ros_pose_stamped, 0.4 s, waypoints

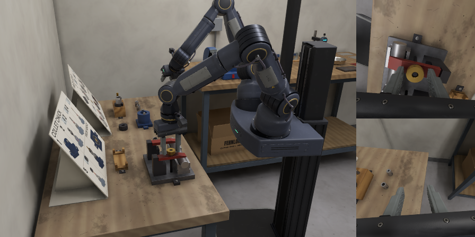R 473 -360 1046, 31 -66 -68, -91 -42 0, 42. L 477 285 966, 0 -1 -100, 94 35 0, 43. Base. Camera 510 1313 1542, -5 -91 -40, -100 6 0
right_pose: {position: {x: 0.4730, y: -0.3595, z: 1.0459}, orientation: {x: 0.774, y: -0.491, z: 0.338, w: 0.215}}
right_gripper: {position: 0.0420}
left_pose: {position: {x: 0.4770, y: 0.2847, z: 0.9660}, orientation: {x: 0.571, y: 0.821, z: -0.002, w: 0.002}}
left_gripper: {position: 0.0434}
base: {forward: 0.0000, left: 0.0000, turn_left: 0.000}

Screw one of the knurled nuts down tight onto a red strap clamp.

right_pose: {position: {x: 0.4731, y: -0.3594, z: 1.0459}, orientation: {x: 0.774, y: -0.491, z: 0.338, w: 0.215}}
left_pose: {position: {x: 0.4771, y: 0.2844, z: 0.9656}, orientation: {x: 0.571, y: 0.821, z: -0.002, w: 0.002}}
left_gripper: {position: 0.0000}
base: {forward: 0.0003, left: 0.0008, turn_left: -0.001}
